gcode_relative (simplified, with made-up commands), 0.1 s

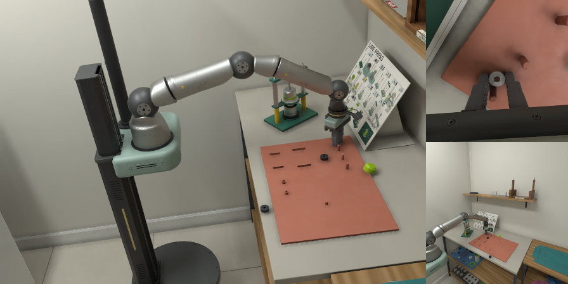R 746 -31 20, 0 0 -100, -73 -69 0, 24. Base. Camera 310 -1575 1086, -2 84 -54, 99 -6 -13

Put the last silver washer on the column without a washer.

G91 G1 X0.0 Y0.0 Z0.0 A0.0 B0.0 C0.0 S20.7
